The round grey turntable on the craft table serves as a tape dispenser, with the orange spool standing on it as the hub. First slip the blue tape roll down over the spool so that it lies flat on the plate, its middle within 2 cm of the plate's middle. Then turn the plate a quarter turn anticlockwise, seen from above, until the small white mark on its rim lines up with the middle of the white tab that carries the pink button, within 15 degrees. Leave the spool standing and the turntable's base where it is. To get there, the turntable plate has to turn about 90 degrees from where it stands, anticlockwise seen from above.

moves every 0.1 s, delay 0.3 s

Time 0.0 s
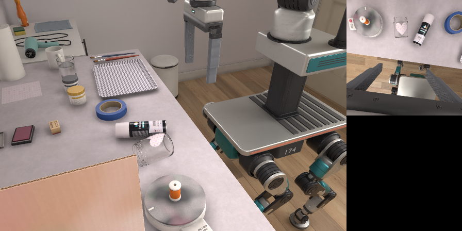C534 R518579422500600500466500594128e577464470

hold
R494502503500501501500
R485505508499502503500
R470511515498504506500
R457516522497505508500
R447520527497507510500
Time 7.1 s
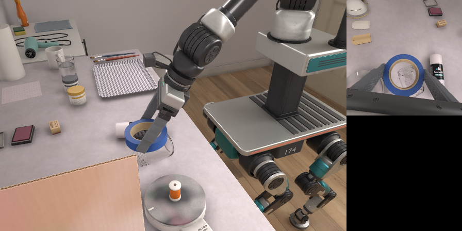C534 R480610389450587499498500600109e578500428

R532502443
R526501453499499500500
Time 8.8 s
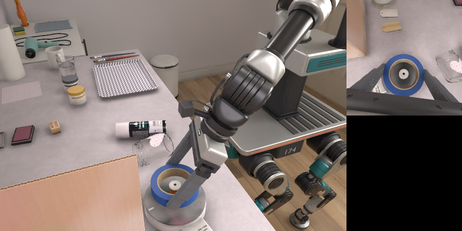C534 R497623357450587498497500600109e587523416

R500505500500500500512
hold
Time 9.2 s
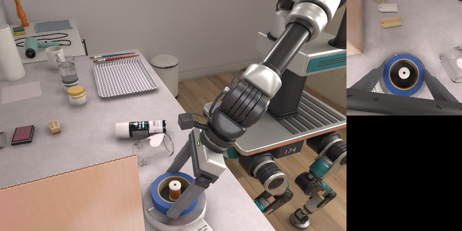C534 R497627357450587498497500600109e586526415

hold
R501503500
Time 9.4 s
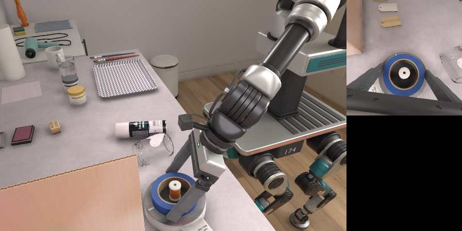C534 R497628357450587498497500600121e586526415

R501506500
hold
hold
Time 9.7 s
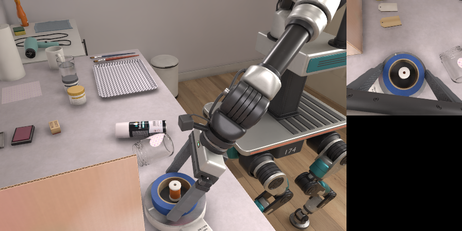C534 R497628357450587498497500600121e586526415

hold
R501504499500496500500
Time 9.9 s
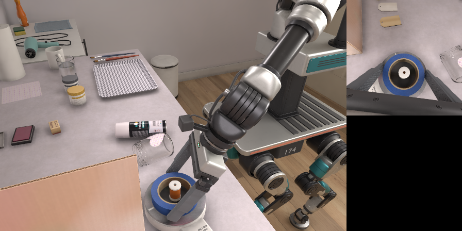C534 R497628357450587498497500600121e586526415

R500504499500492500500
R500504498500485499500
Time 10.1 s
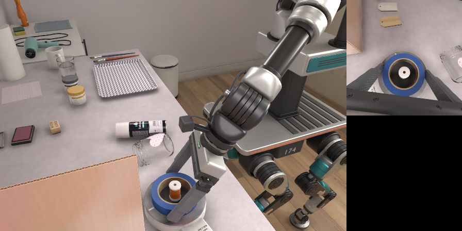C534 R497629357450586499497500600121e586527415

R501504498500481499500
R501504498500477499500
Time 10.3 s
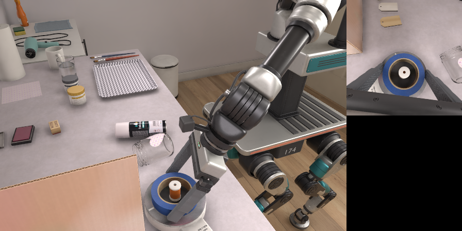C534 R497629357449586498495500600121e587526415

R501503498500476500500
R502503498500475500500
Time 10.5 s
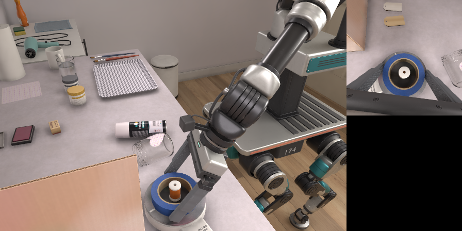C534 R497629357450586493487500599121e586524415

R502504498500475499500
R502504499500474499500
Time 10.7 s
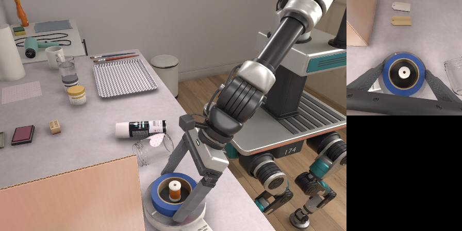C534 R497629356451586487474500597121e585520417

R502504499501474499500
R502504499500474499500
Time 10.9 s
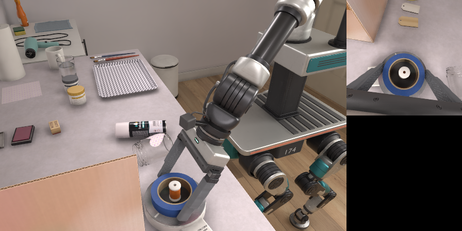C534 R498628356454586479458500591121e580514420

R503504499500475499500
R503504499500475500500
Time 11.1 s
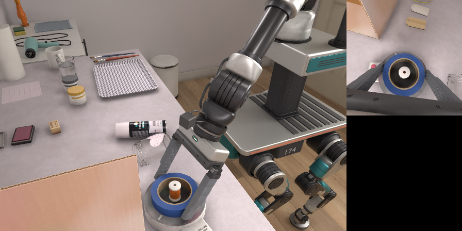C534 R498629355457586474448500585121e577512422

R503504499500475500500
R503504499501474499500
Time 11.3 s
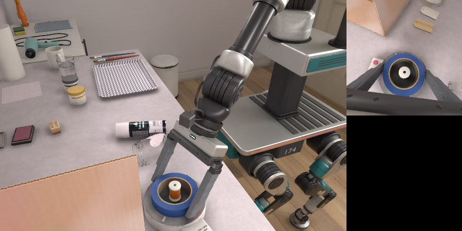C534 R498629355461586468436500577121e571509426

R503504499501474499500
R503504499501474500500
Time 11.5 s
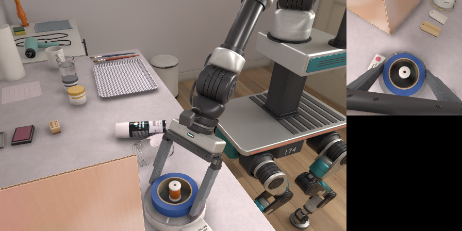C534 R498628355466586462426500567121e564508431

R503504500500475500500
R503504500500475500500
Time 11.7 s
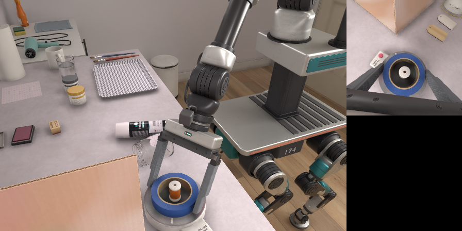C534 R499629355472586458417500556121e557507436

R503504500500475500500
R503504500501475500500
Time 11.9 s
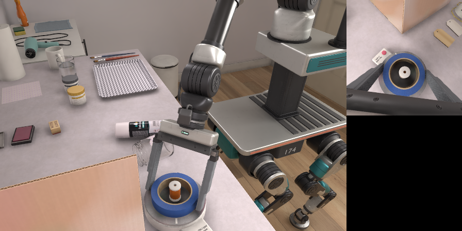C534 R499629354480586454408500540121e547510445

R502503500501476500500
R502503500501480500500
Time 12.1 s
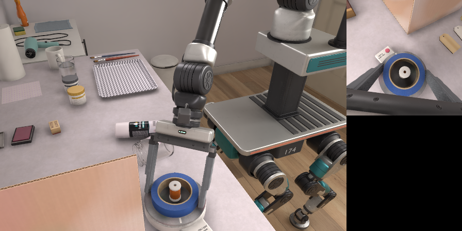C534 R499629354485586452405500530121e544511447

R502503500500485500500
R501503500500491500500
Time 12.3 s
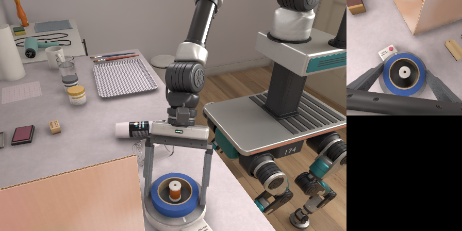C534 R500629354494587451401500513121e537517454

hold
hold
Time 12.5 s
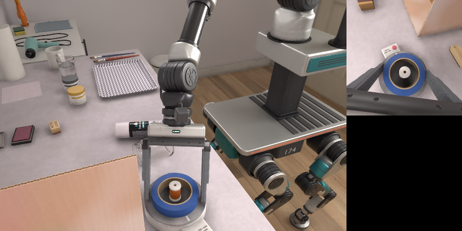C534 R500629354498587450400500505121e535519455

hold
hold
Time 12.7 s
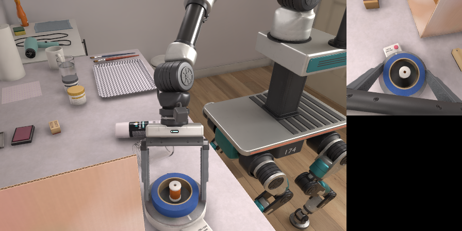C534 R500629354500587450400500500121e534521457

R500492500500501500500
R500481500500503500507
R502466500502507500500
R505458501505512500500
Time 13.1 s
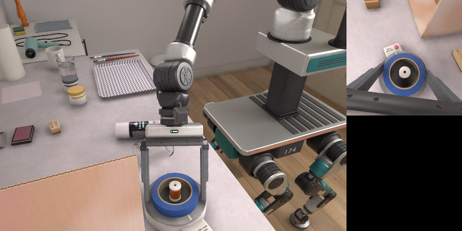C534 R500629354500587450400500499121e533521457

R509458500508516499500
R511462501510519499500
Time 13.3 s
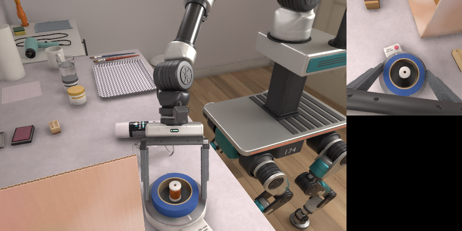C534 R500627354500587450400500500128e534520457

R511466501511521498500
R511467501512521497500
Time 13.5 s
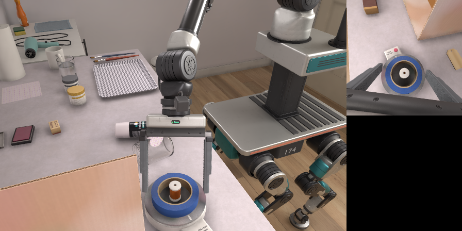C534 R501620354497587452400500506128e537513456

R511468501511521497500
R511470501510519496500
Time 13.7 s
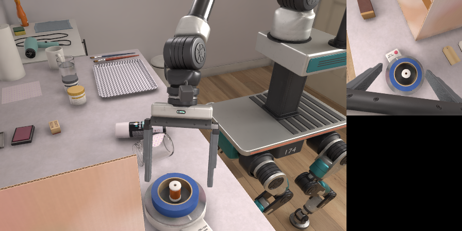C534 R502614354493590457401500516128e542506453

R510475501508516497500
R507481501506512498500
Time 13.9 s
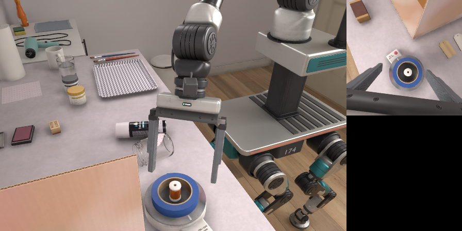C534 R504608354490593464404500528128e549501449

R504489501504507499500
hold
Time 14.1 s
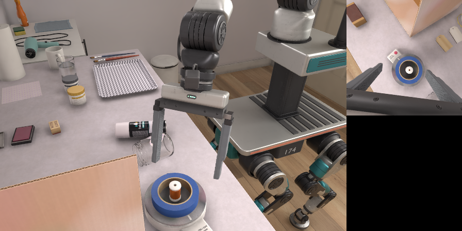C534 R506603355488595470408500539128e553498445

hold
R500500500
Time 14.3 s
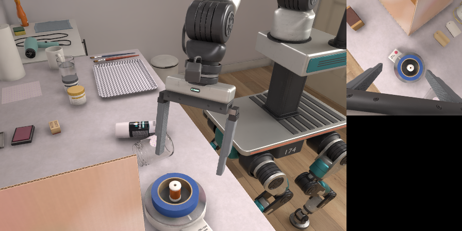C534 R508599355487596475411500547128e556497443

hold
hold
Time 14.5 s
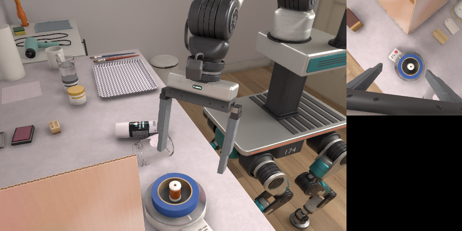C534 R508598355487596477413500549128e557497443

hold
hold
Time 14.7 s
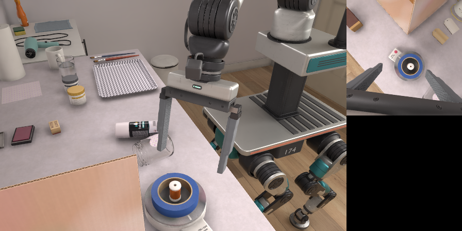C534 R508598355487596477413500549128e557497443

hold
hold
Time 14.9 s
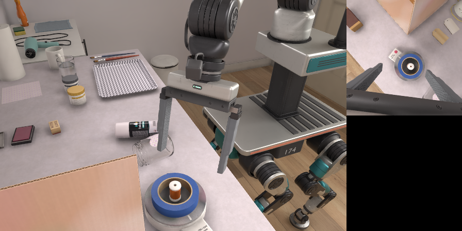C534 R508598355487596477413500549128e557497443

hold
hold
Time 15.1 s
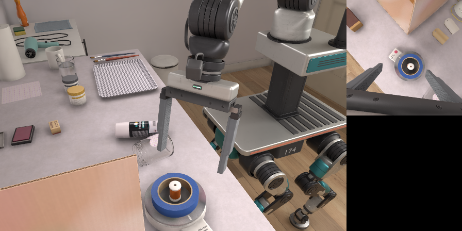C534 R508598355487596477413500549128e557497443

hold
hold
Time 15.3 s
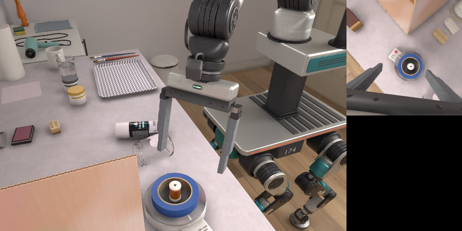C534 R508598355487596477413500549128e557497443

done
